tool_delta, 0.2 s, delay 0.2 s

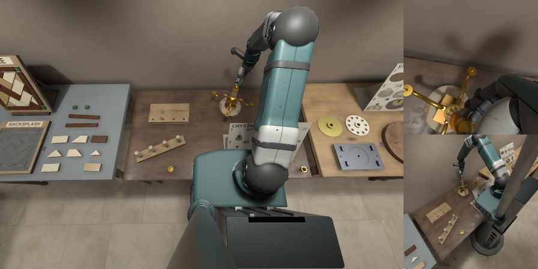R 202 722 590, -34 80 -48, 46 59 66, 24, tips 15 27 124, 25 63 125, 6 68 125. Base. Head 0 69. Camera 988, 0 93 36, 100 0 0

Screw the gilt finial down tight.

R495497503501564586485t504531488i497485495m500483493 B500500500 E500499
